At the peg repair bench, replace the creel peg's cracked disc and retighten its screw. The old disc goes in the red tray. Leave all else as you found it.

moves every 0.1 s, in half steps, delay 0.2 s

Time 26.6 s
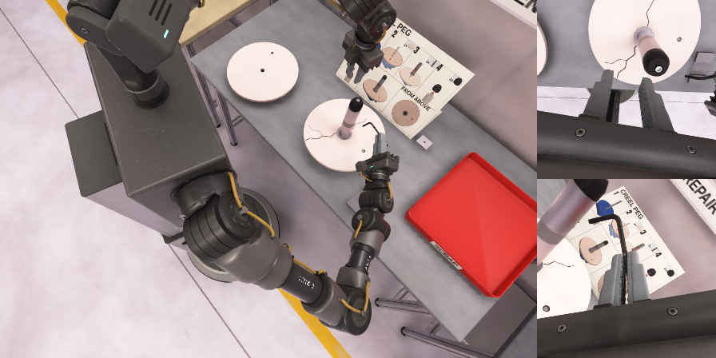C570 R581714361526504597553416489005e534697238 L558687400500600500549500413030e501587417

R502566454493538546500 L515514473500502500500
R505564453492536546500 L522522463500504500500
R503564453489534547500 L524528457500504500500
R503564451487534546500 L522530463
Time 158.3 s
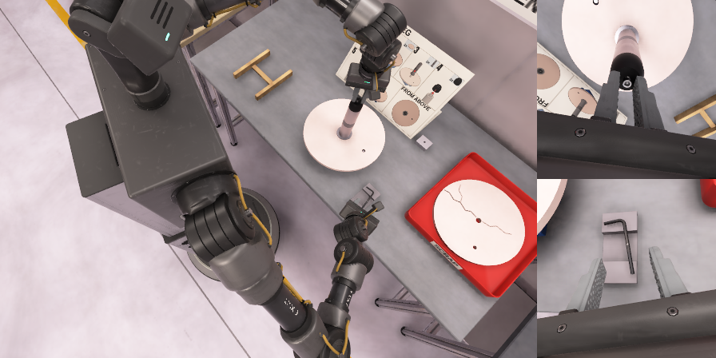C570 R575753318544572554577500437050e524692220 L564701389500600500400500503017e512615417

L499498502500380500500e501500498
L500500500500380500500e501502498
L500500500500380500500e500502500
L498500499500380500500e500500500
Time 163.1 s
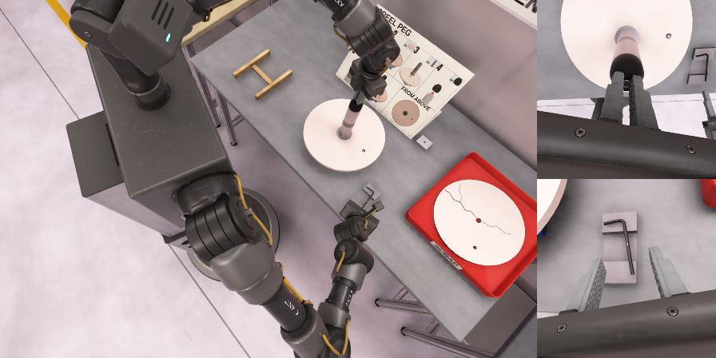C570 R575753318544572554577500437050e524692220 L564702390500600500541500409009e508599406

L500500500
hold
hold
L499500502498484499500
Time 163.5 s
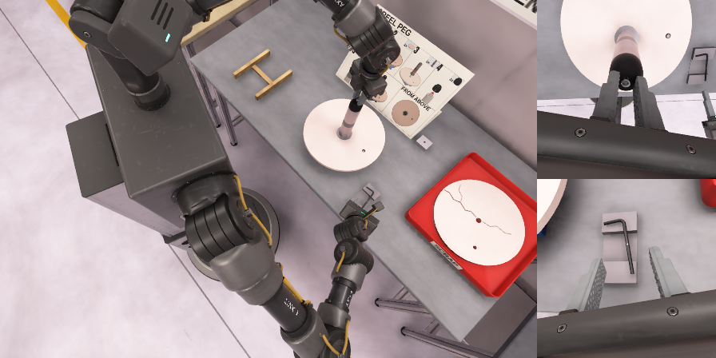C570 R575753318544572554577500437050e524692220 L564702389500600500541500409018e508599406

L500500500498442499500
L498500499500400500500e507526530
L498500499500384500500e511540537
L499500502500380500500
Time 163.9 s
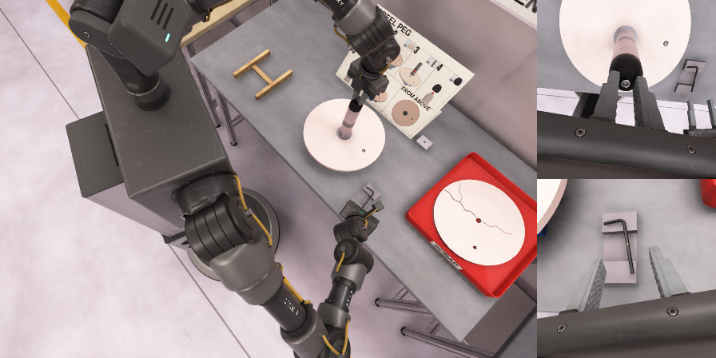C570 R575753318544572554577500437050e524692220 L564702389500600500572500431018e509601409

L499500502500380500500
L500500500500380500500
L501500498500378500500
L500500500500378500500
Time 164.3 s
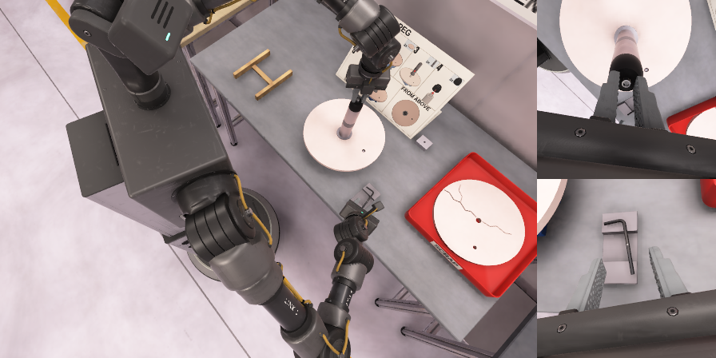C570 R575753318544572554577500437050e524692220 L564702390500600500599500511018e510608415

L500500500500380500500
L500500500500380500500
L498500499500380500500e504514501
L500500500500380500500e500502500
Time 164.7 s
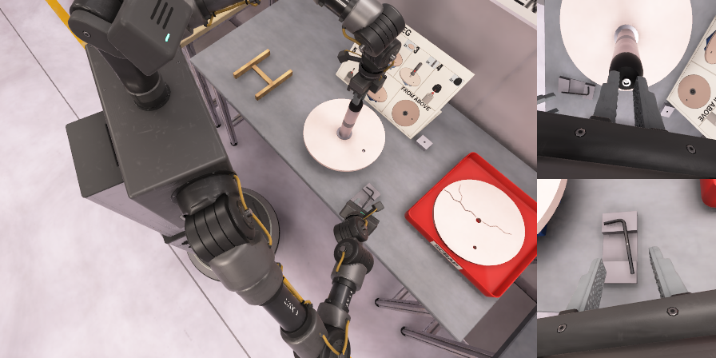C570 R575753318544572554577500437050e524692220 L564702389500600500555500584018e511615417

L498500499500380500500e501498496
L498500499500380500500e500500500
L500500500500378500500e500502500
L499500502500378500500e500500500
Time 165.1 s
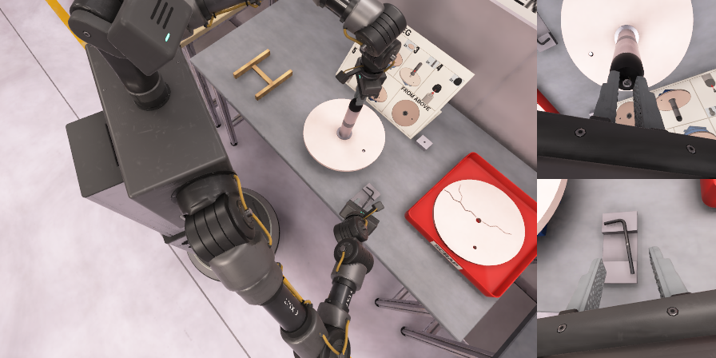C570 R575753318544572554577500437050e524692220 L564702389500600500471500596018e512615417

L499500502500380500500e498494499
L500500500500380500500e498496499
L498500499500380500500e500502500
L500498500500380500500e499502502
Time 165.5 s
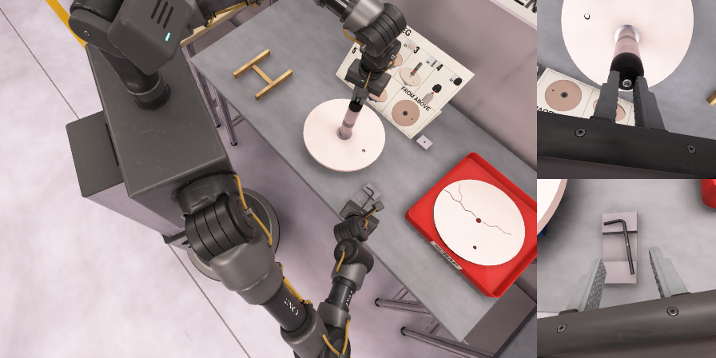C570 R575753318544572554577500437050e524692220 L564702390500600500408500538018e511615417

L500500500500380500500e499502502
L500500500498378499500e500498500
L498500499498378499500e499498502
L497498501500378500500e500500500
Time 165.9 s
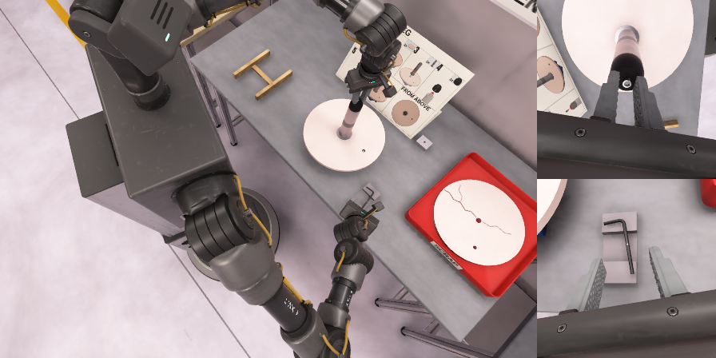C570 R575753318544572554577500437050e524692220 L564702389500600500411500454018e512615417

L500500500500380500500e501502498
L500500500500380500500e500502500
L500500500500380500500e499502502
L500500500498390499500
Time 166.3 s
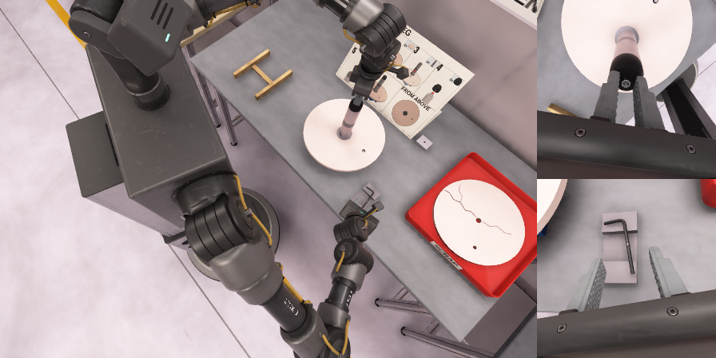C570 R575753318544572554577500437050e524692220 L564702389500600500479501402018e512615417

L500500500498418499500
L499500502500452500482
L499500502500480500500
hold
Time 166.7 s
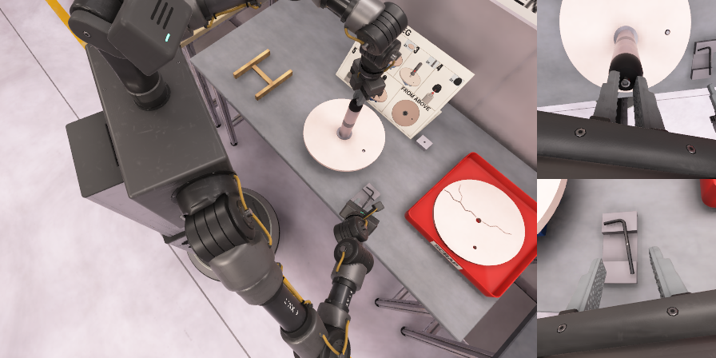C570 R575753318544572554577500437050e524692220 L564702390501600500539500408016e512618418

hold
L500500500500516500500
L500500500500560500500e499480491
L500500500500602500500
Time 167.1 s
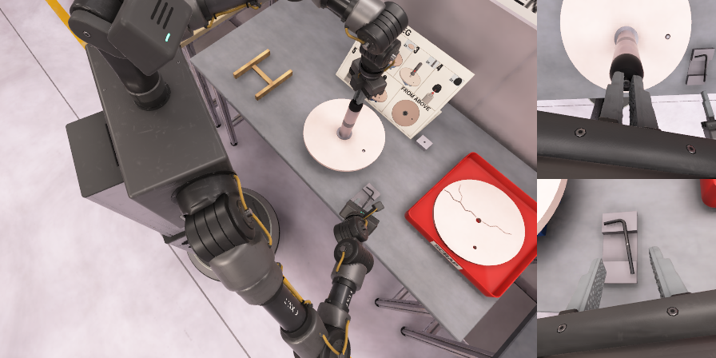C570 R575753318544572554577500437050e524692220 L564702390501600500538500407009e512618418

L500500500500622500500
L500500500502622501500
L500500500502624501500e495470484
L500500500500624500500
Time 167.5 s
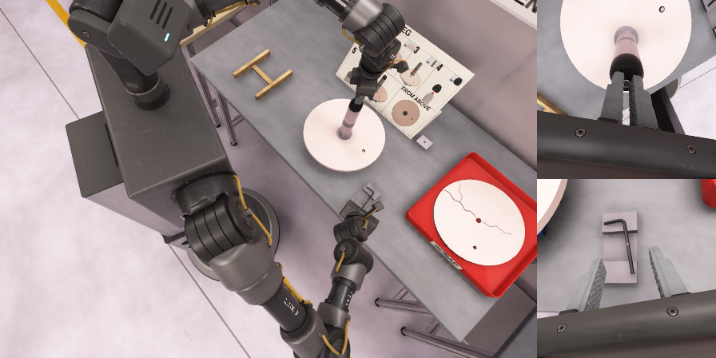C570 R575753318544572554577500437050e524692220 L564702389500600500460500408009e511612417

L500500500500622500500
L500500500500624500500e497490495
L500500500501622498500e500498500
L500500500501622498500e501502503
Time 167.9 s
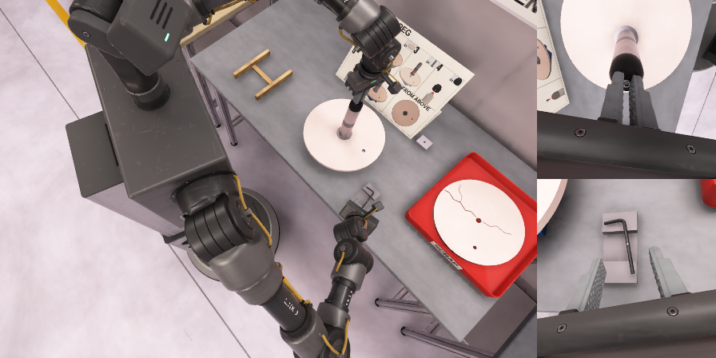C570 R575753318544572554577500437050e524692220 L564702389500600500403500475009e510608414

L500500500500624500500e500502500
L500500500500622500500e501500498
L500500500500622500500e498496499
L500500500500622500500e500500500
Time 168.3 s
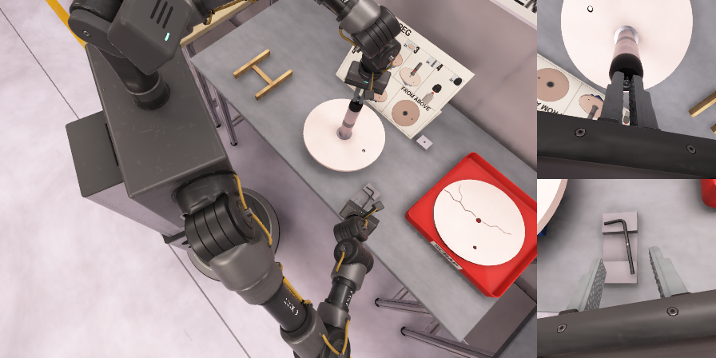C570 R575753318544572554577500437050e524692220 L564702389500600500420500560009e510608414

L500500500500624500500e499502502
L500500500500624500500e499500502
L500500500500624500500e499500502
L501500498500624500500e499502502
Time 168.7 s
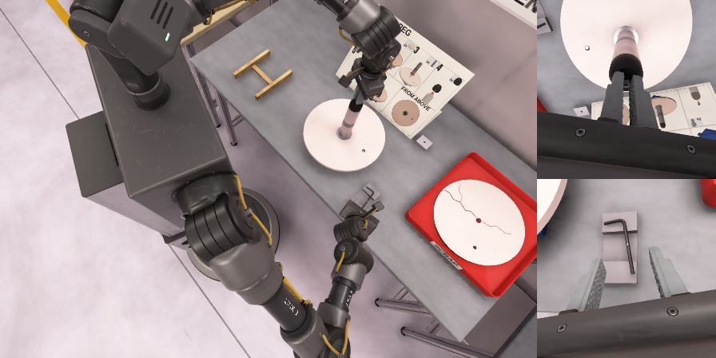C570 R575753318544572554577500437050e524692220 L564702390500600500497500600009e510608414

L501500498498622499500e499500502
L501500498498622499500e499498502
L501500498500624500500e499500502
L501500498500624500500e500502500
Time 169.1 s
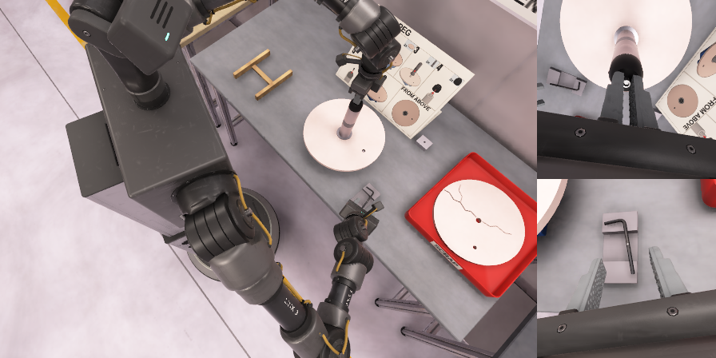C570 R575753318544572554577500437050e524692220 L564702390500600500576500565009e510607414

L501500498500624500500e498498499
L501500498500624500500e499496497
L501500498500624500500
L501500498500618500500
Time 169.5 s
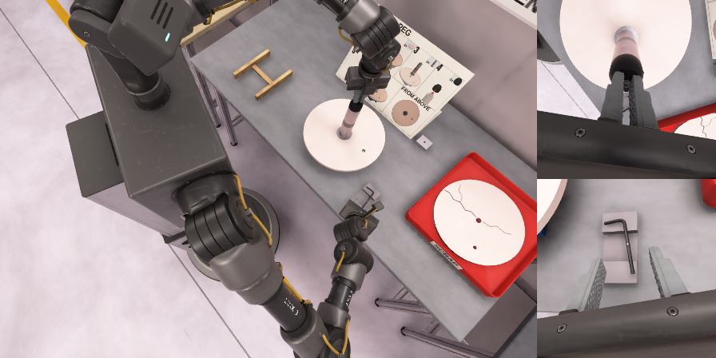C570 R575753318544572554577500437050e524692220 L564702390500600500598500481009e510607414

L501500498500600500500
L501500498500586500500
L501500498500574500500e491464463
L500500500500546500500
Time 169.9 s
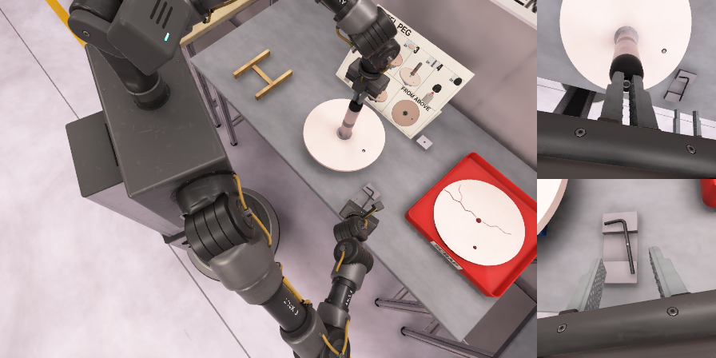C570 R575753318544572554577500437050e524692220 L564702390500600500558500419009e509603410

hold
hold
hold
L500500500500498500515
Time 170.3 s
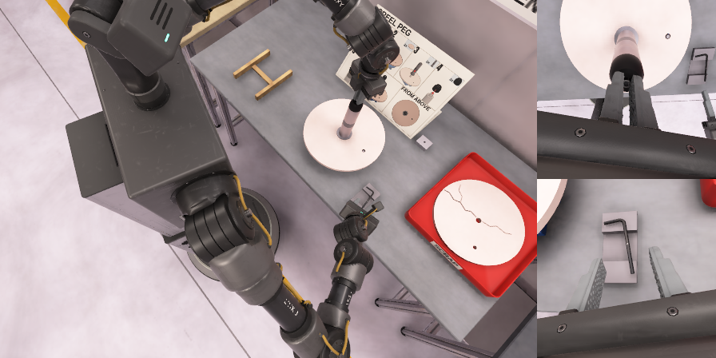C570 R575753318544572554577500437050e524692220 L564702390500600500541500409009e508599406

L500500500500498500509
hold
L500500500500500500500
hold
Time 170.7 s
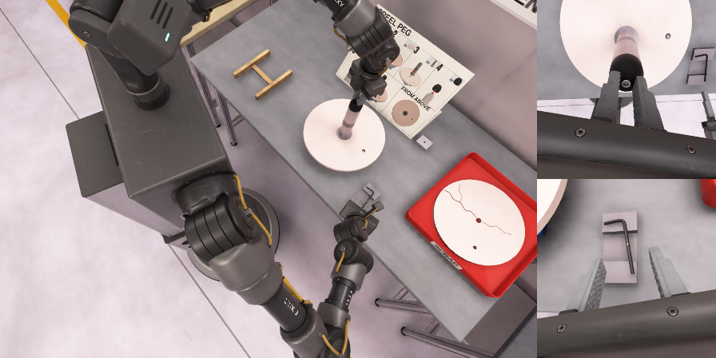C570 R575753318544572554577500437050e524692220 L564702389500600500541500409024e508599406

hold
L498498499500492500500
L500500500500452500500
L500500500500406500500e506524527
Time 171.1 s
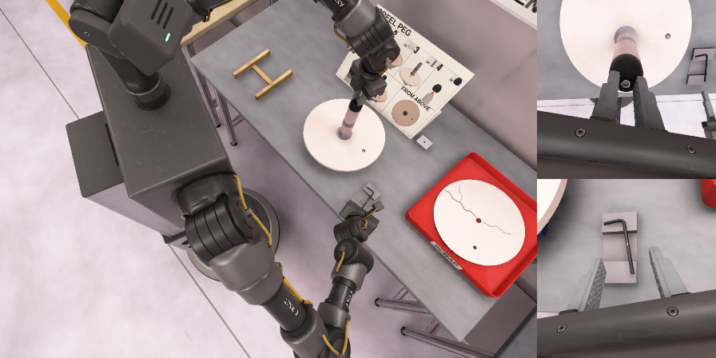C570 R575753318544572554577500437050e524692220 L564702389500600500543500410018e508599406

L500500500500384500500e509538539
L499500502500380500500
L499502502500378500500
L499500502500378500500
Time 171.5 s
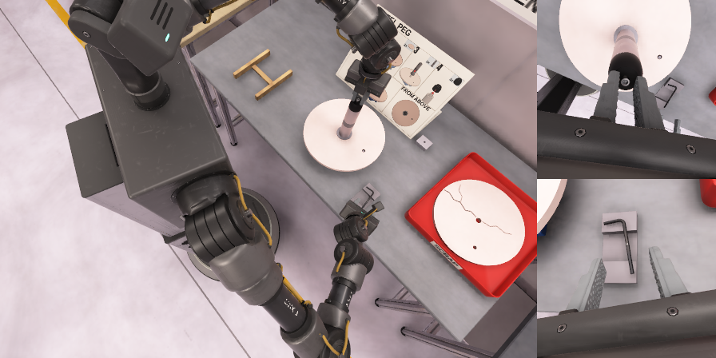C570 R575753318544572554577500437050e524692220 L564702389500600500593500463018e510606413

L498498499500380500500
L498500499500380500500
L500500500500380500500
L502500501500378500500
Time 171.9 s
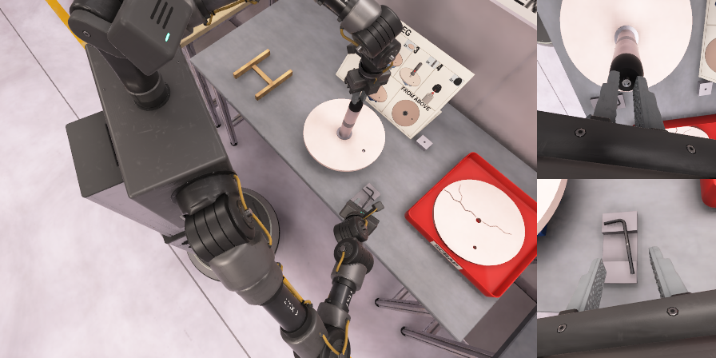C570 R575753318544572554577500437050e524692220 L564702389500600500588500548018e511611416

L500500500500380500500e504514501
L500500500500382500500e499502502
L498500499500380500500e501498498
L498500499500378500500e500500500
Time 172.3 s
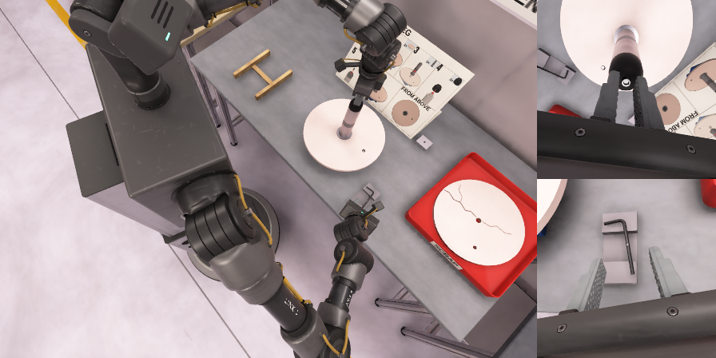C570 R575753318544572554577500437050e524692220 L564702390500600500519500598018e512615417

L498500499500378500500e500500500
L499500502500380500500e500500500
L499500502500380500500e500502500
L500500500500378500500e501500498
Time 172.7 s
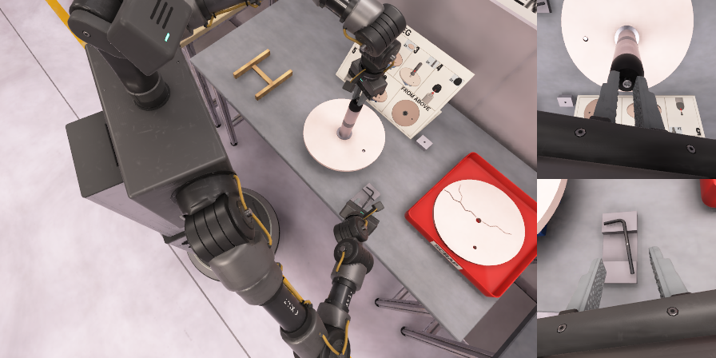C570 R575753318544572554577500437050e524692220 L564702389500600500436500577018e512615418

L500500500500380500500e501500498
L500498500500380500500e501500498
L498500499500380500500e500502500
L500500500500378500500e498496499
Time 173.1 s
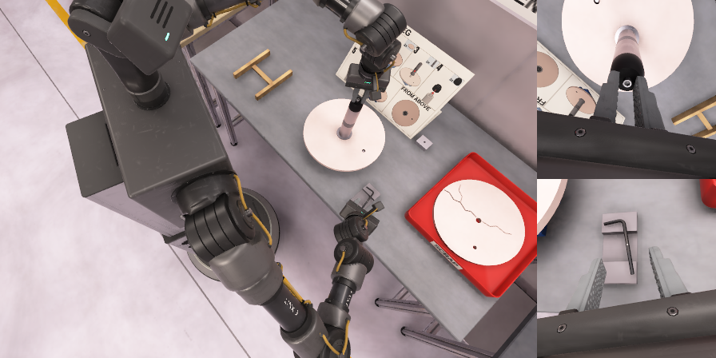C570 R575753318544572554577500437050e524692220 L564702390500600500400500500018e512615417

L500500500498380499500e500498500
L500500500498380499500e499498502
L498500499500378500500e500500500
L497500501500378500500e502506501
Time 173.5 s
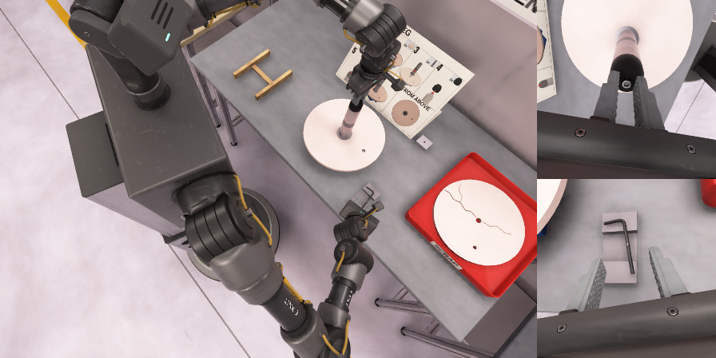C570 R575753318544572554577500437050e524692220 L564702389501600500436500423018e511615418

L500500500500378500500e500502500
L500500500498384499500
L500498500500412500500
L499500502500446500482
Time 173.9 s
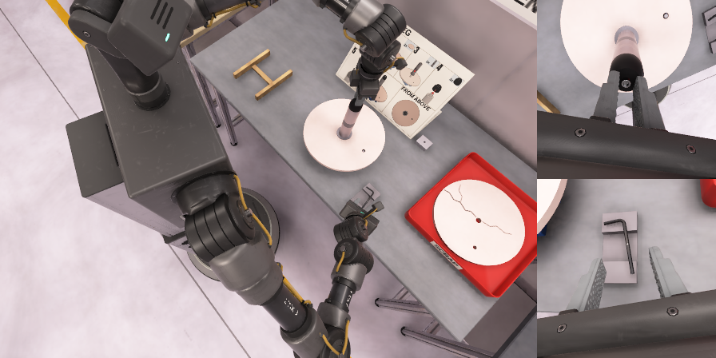C570 R575753318544572554577500437050e524692220 L564702389501600500517500401018e512616418

L500500500500476500500
hold
hold
L500500500500510500500
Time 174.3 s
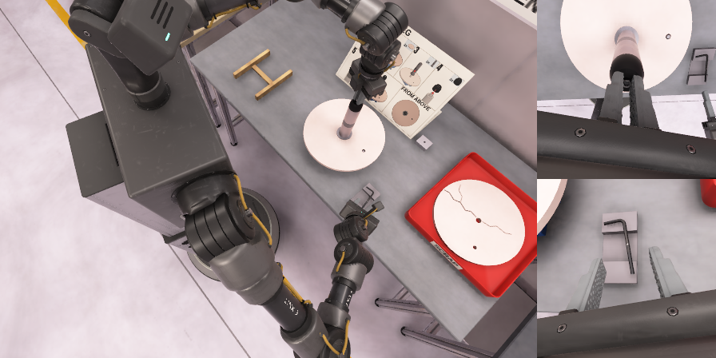C570 R575753318544572554577500437050e524692220 L564702390500600500541500409009e512618418

L500500500500550500500e497482495
L500500500500594500500
L500500500500618500500
L500500500500624500500
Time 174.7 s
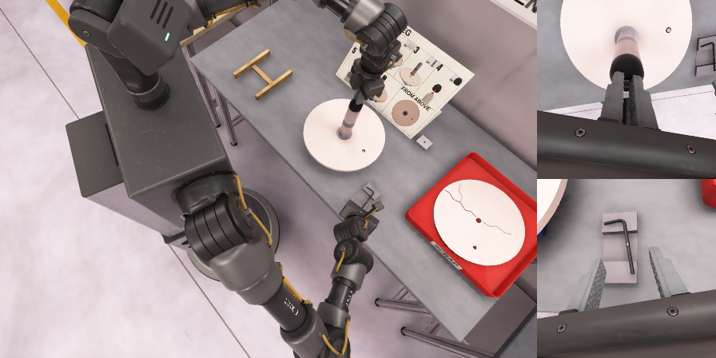C570 R575753318544572554577500437050e524692220 L564702390500600500508500400009e512615417

L500500500500624500500e494468485
L500500500500624500500
L500500500502624501500
L500500500502622501500e499490491
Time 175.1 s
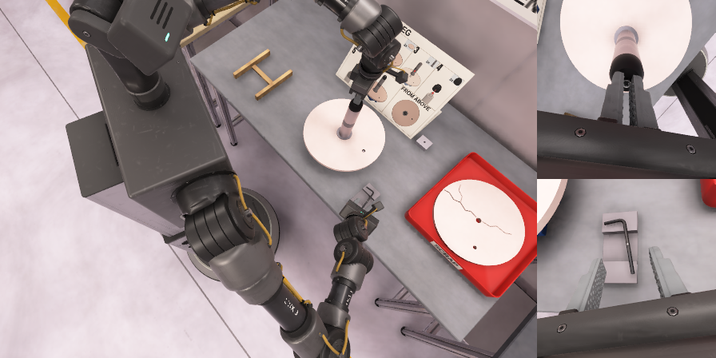C570 R575753318544572554577500437050e524692220 L564702390500600499427500432009e510609415

L500500500501622498500e501502503
L500500500498624499500e501502504
L500500500500624500500e500500500
L500500500501622498500e500500500
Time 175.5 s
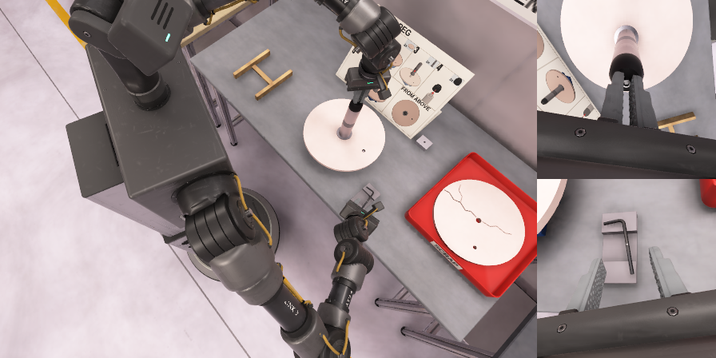C570 R575753318544572554577500437050e524692220 L564702389500600500401500515009e510608414

L500500500501622498500e499500502
L500500500500624500500e500500500
L500500500500622500500e500500500
L500500500500624500500e500498500
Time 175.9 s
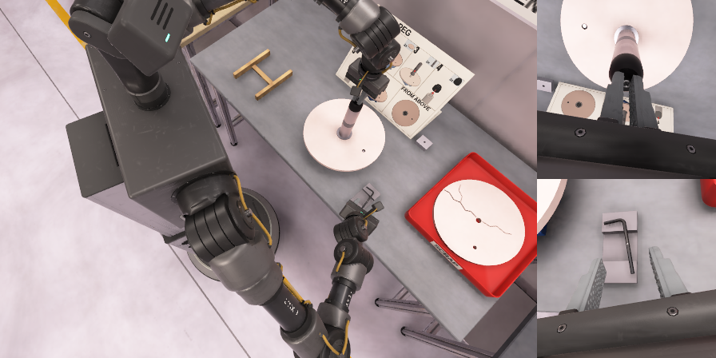C570 R575753318544572554577500437050e524692220 L564702390500600500450500586009e510608414

L500500500500624500500e500498500
L500500500500624500500e500500500
L500500500500622500500e500502500
L501500498500624500500e500502500
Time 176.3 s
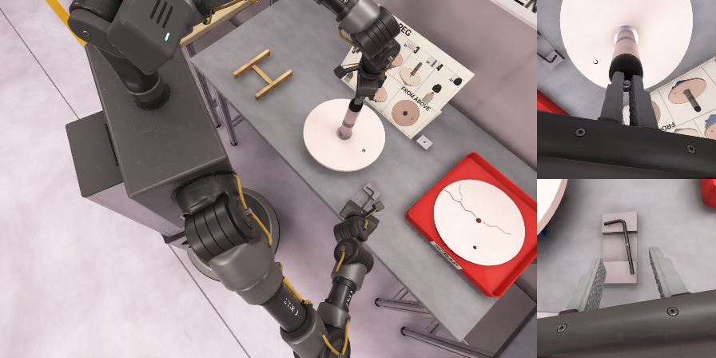C570 R575753318544572554577500437050e524692220 L564702390500600500536500593009e510608414

L501500498500624500500e500500500
L501500498500624500500e500500500
L501500498500624500500e499500502
L501500498500624500500e500500500
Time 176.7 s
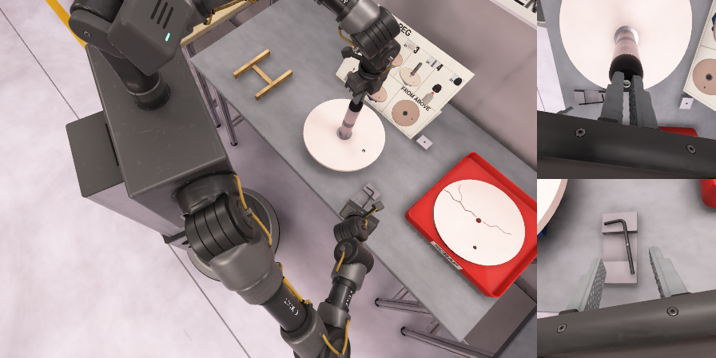C570 R575753318544572554577500437050e524692220 L564702390500600500595500530009e510608414

L501500498500624500500
L501500498500620500500
L500500500500606500500
L500500500500588500500
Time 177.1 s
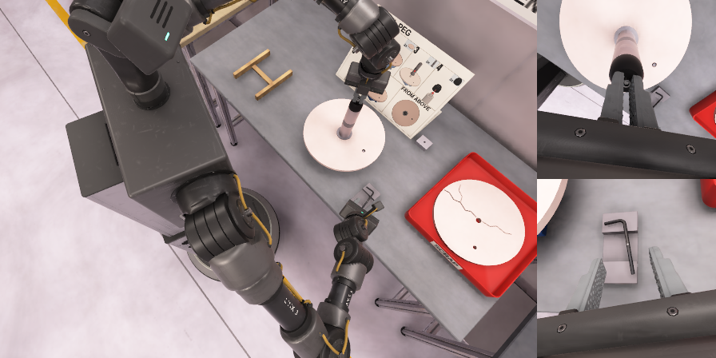C570 R575753318544572554577500437050e524692220 L564702390500600500583500445009e510605412

L501500498500576500500e493466464
L500500500500552500500
hold
hold
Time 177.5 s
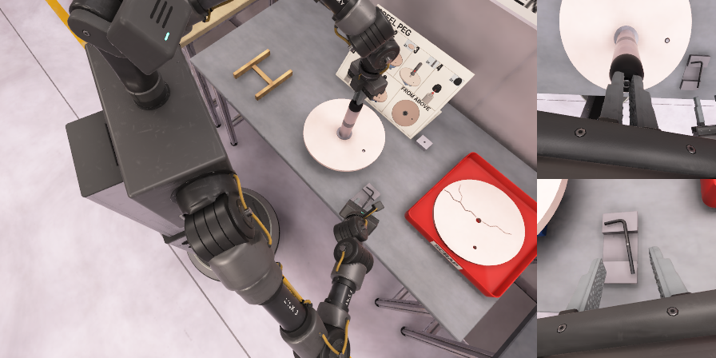C570 R575753318544572554577500437050e524692220 L564702390500600500543499410009e509600407

hold
L500500500500500500514
L500500500500500500509
hold
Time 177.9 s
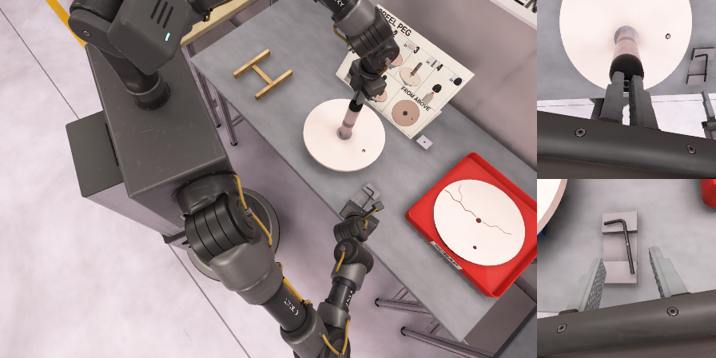C570 R575753318544572554577500437050e524692220 L564702390500600500541500409009e508599407

hold
hold
hold
L498498499500496500500
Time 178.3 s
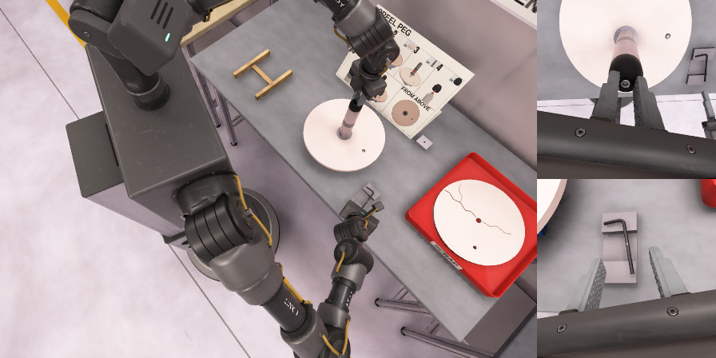C570 R575753318544572554577500437050e523692220 L564702389500600500541500409018e509599407

L500498500500460500500
L500500500500414500500
L500502500500388500500e508534532
L500500500500380500500e509544537
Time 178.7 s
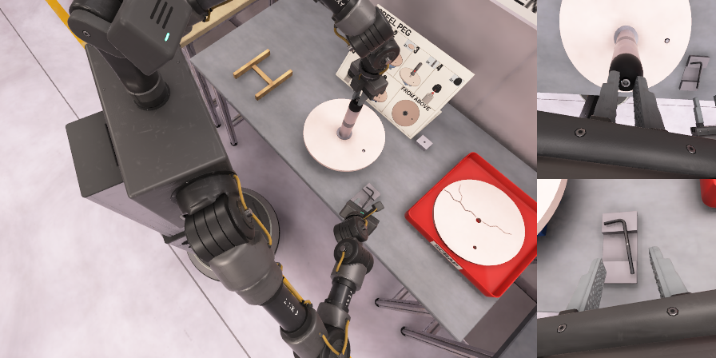C570 R575753318544572554577500437050e524692220 L564702389500600500566500425018e509601408

L499500502500380500500
L499500502500380500500
L500500500500380500500
L498500499500380500500
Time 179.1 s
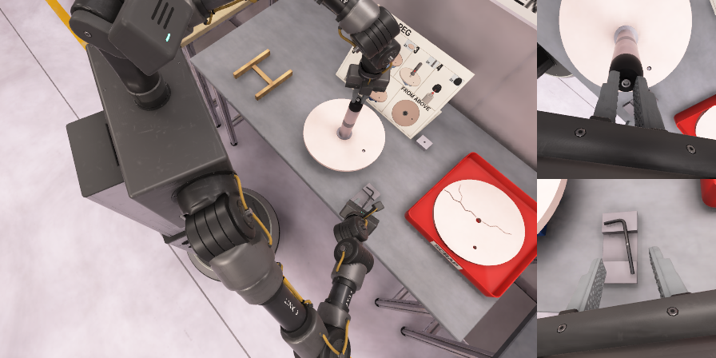C570 R575753318544572554577500437050e524692220 L564702389500600500600500503018e510609415

L498500499500380500500
L500500500500380500500e504520506
L500500500500380500500e504514501
L500500500500380500500e502508501
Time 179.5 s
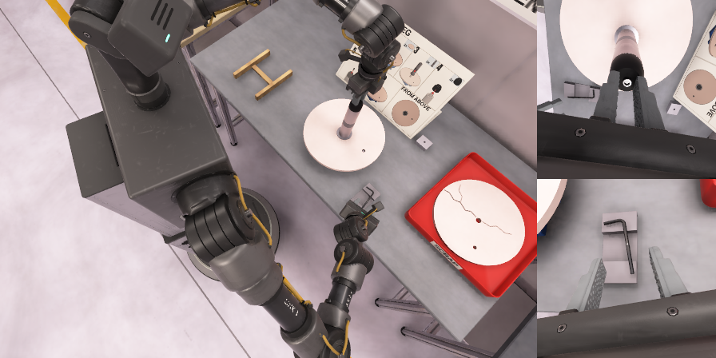C570 R575753318544572554577500437050e524692220 L564702389500600500562500579018e511614417

L500500500500380500500e500502500
L500500500500380500500e500500500
L500500500500380500500e500500500
L497500501500378500500e500500500
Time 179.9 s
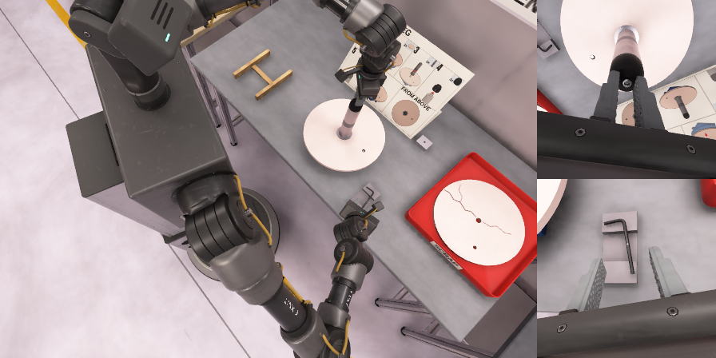C570 R575753318544572554577500437050e524692220 L564702389500600500479500598018e512615417

L497500501500380500500e500500500
L500498500500380500500e500502500
L500500500500378500500e501500498
L500500500500380500500e497496501
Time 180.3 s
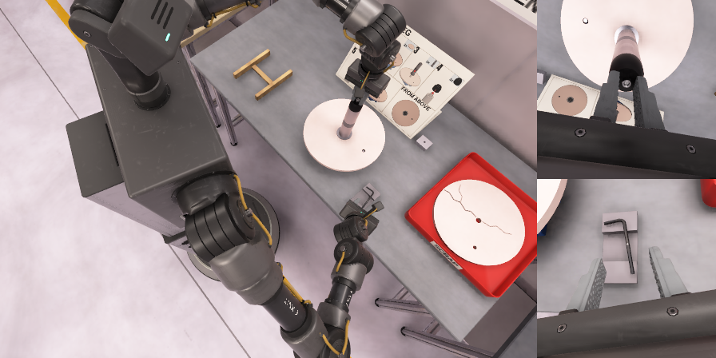C570 R575753318544572554577500437050e524692220 L564702390500600500411500546018e512615418

L500500500500378500500e500502500
L500500500500380500500e499502502
L498500499498378499500e502502501
L500498500500380500500e498496499
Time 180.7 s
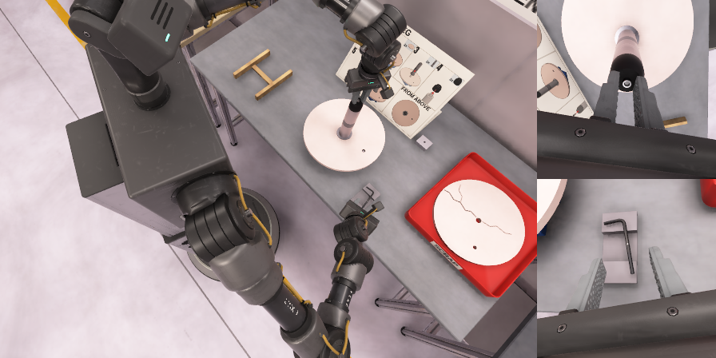C570 R575753318544572554577500437050e524692220 L564702389500600500408500461018e512616417

L499500502500380500500e501500498
L500500500500380500500e500500500
L498500499498378499500e499498504
L500500500498380499500
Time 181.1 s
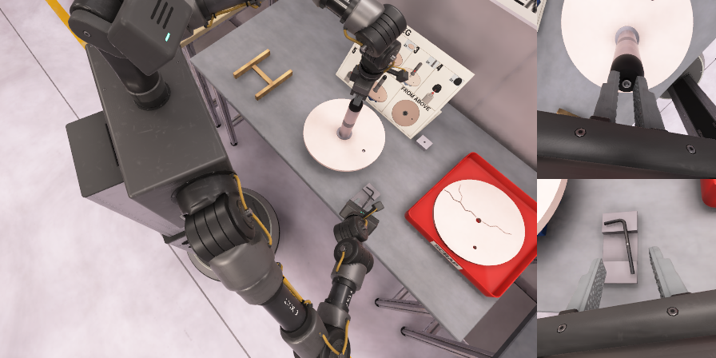C570 R575753318544572554577500437050e524692220 L564702389500600500470500405018e512615417

L499498502500406500500
L499500502500440500483e502508501
L500500500500470500500
hold
